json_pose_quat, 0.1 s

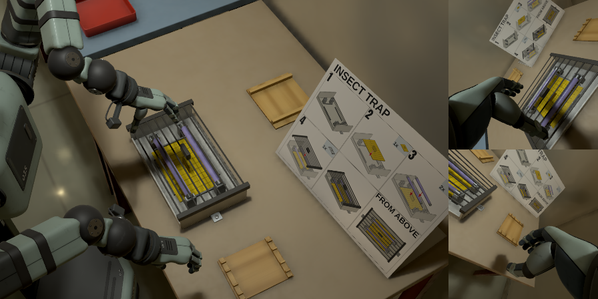R 465 -224 152, -1 -1 -100, 97 23 -1, 40, tips 13 13 104, 17 66 105, 4 66 106, -11 66 102. L 400 97 193, -1 -1 -100, -94 -35 2, 81, tips 13 11 103, 18 -89 104, 3 -89 105, -10 -90 103. Base. Camera 565 -700 1204, 0 58 -81, 100 1 0
{"right": {"position": [0.465, -0.224, 0.152], "rotation": [0.002, -0.620, -0.785, 0.005], "gripper": 0.040, "thumb": [0.013, 0.013, 0.104], "index": [0.017, 0.066, 0.105], "middle": [0.004, 0.066, 0.106], "ring": [-0.011, 0.066, 0.102]}, "left": {"position": [0.400, 0.097, 0.193], "rotation": [0.007, 0.821, -0.571, -0.004], "gripper": 0.081, "thumb": [0.013, 0.011, 0.103], "index": [0.018, -0.089, 0.104], "middle": [0.003, -0.089, 0.105], "ring": [-0.010, -0.090, 0.103]}, "base": [0.000, 0.000, 0.000]}

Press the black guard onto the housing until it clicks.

{"done": true}
